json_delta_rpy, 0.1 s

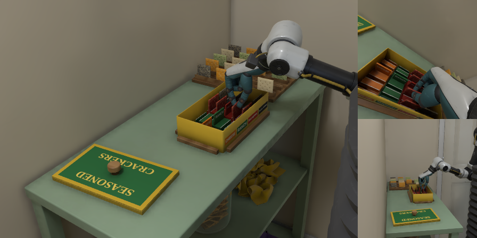R 410 -332 65, 6 0 -100, 93 -37 5, 0, tips 16 38 124, 17 54 125, 7 45 63, -10 43 56, -22 42 51. Base. Camera 186 629 589, 33 -80 -50, -93 -35 -5

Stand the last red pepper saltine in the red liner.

{"arm": {"position": {"x": -0.7, "y": -2.8, "z": -1.7}, "rotation": {"roll": 3.2, "pitch": -0.9, "yaw": 0.0}}}
